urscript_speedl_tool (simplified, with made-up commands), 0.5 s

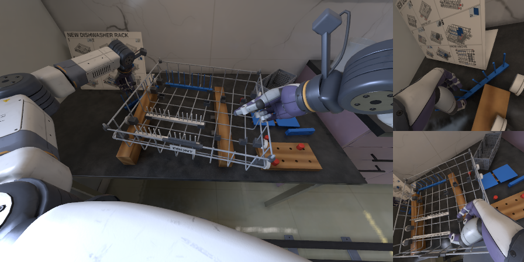R 121 252 269, -82 57 9, 43 50 75, 27, tips 16 18 125, 15 76 126, 7 43 74, -10 40 66, -21 39 60. L -335 438 623, 12 99 -9, 75 -15 -64, 29, tips 15 -25 124, 21 -68 125, 4 -69 126, -12 -69 122, -27 -72 109. Base. Camera 511, 0 79 62, 100 0 0

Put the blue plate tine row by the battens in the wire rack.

right: speedl(in_tool([0.000, 0.000, 0.000, 0.00, 0.00, 0.00]), a=5)
right: rq_move(183)
right: set_thumb([0.000, 0.000, 0.000])
right: set_index([0.000, 0.000, 0.000])
right: set_middle([0.000, 0.000, 0.000])
right: set_ring([0.000, 0.000, 0.000])
right: set_little([0.000, 0.000, 0.000])
left: speedl(in_tool([0.000, -0.003, 0.021, 0.00, 0.00, 0.00]), a=5)
left: rq_move(177)
left: set_thumb([0.000, 0.000, 0.000])
left: set_index([0.000, 0.000, 0.000])
left: set_middle([0.000, 0.000, 0.000])
left: set_ring([0.000, 0.000, 0.000])
left: set_little([0.000, 0.000, 0.000])
set_base([0.000, 0.000, 0.000])
